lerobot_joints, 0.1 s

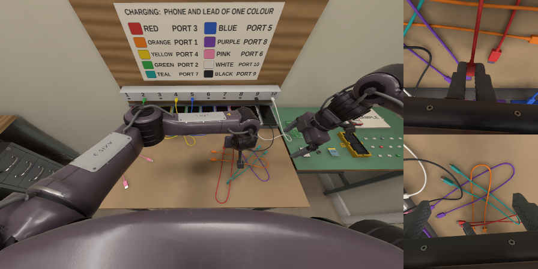R joints 117 83 -116 110 -81 15 35, 410 -360 177, 3 25 -97, -99 12 0, 110. L joints 74 -11 -95 73 -76 -39 162, 461 -162 60, 41 -7 -91, 14 99 -1, 11. Torso joints 739. Base. Head 0 55. Camera 128 -5 639, 57 0 -82, 0 -100 0
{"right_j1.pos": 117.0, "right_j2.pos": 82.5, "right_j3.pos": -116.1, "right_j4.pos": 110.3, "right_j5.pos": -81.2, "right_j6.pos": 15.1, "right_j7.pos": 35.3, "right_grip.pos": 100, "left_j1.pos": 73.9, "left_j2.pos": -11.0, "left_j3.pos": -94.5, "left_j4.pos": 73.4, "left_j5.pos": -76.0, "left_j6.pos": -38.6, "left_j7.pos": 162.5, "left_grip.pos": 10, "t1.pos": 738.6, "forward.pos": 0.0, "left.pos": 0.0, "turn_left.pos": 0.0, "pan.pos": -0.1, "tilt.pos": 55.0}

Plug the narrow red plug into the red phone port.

{"right_j1.pos": 117.0, "right_j2.pos": 82.5, "right_j3.pos": -116.0, "right_j4.pos": 110.4, "right_j5.pos": -81.2, "right_j6.pos": 15.1, "right_j7.pos": 35.4, "right_grip.pos": 100, "left_j1.pos": 79.6, "left_j2.pos": -7.6, "left_j3.pos": -94.4, "left_j4.pos": 85.6, "left_j5.pos": -79.9, "left_j6.pos": -39.0, "left_j7.pos": 168.0, "left_grip.pos": 0, "t1.pos": 738.2, "forward.pos": 0.0, "left.pos": 0.0, "turn_left.pos": 0.0, "pan.pos": -0.1, "tilt.pos": 55.0}
